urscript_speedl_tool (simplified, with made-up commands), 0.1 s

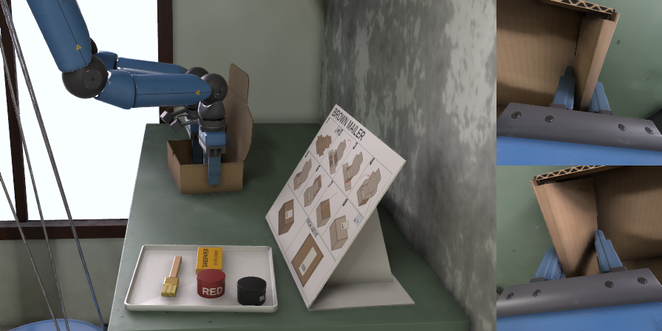R -80 555 1668, 0 100 2, -25 -2 97, 45. L -135 570 1879, -2 99 13, -24 -13 96, 19. Base. Camera 593, 1 30 95, 100 -2 0

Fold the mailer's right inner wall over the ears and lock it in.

right: speedl(in_tool([0.001, -0.061, 0.032, 0.34, -0.02, 0.00]), a=5)
right: rq_move(242)
left: speedl(in_tool([0.000, 0.000, 0.000, 0.00, 0.00, 0.00]), a=5)
left: rq_move(214)
set_base([0.000, 0.000, 0.00])
